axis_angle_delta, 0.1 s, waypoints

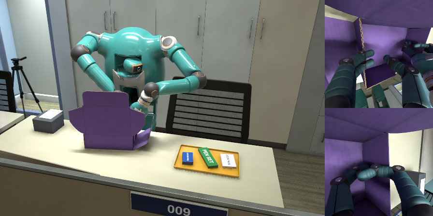R 549 -106 53, 38 -57 -73, 7 -77 64, 6, tips 0 -31 142, 12 -22 99, -12 7 140. L 516 97 85, 9 -48 -87, 6 -87 49, 20, tips 0 19 146, 12 -18 147, -12 -18 147. Base. Camera 1747 441 762, -90 -13 -41, -15 99 2

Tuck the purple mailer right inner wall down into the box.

right position: 0.1 -0.4 -0.8; rotation: -1.00 0.01 -0.09 5.7; gripper: 0.0; thumb: 0.0 0.8 -0.2; index: 0.0 0.2 0.3; middle: 0.0 -1.7 -1.0
left position: 0.0 0.0 -1.0; rotation: -0.43 0.90 -0.06 0.9; gripper: 2.7; thumb: 0.0 0.0 0.0; index: 0.0 -1.1 0.2; middle: 0.0 -0.2 0.1
base: 0.0 0.0 0.0
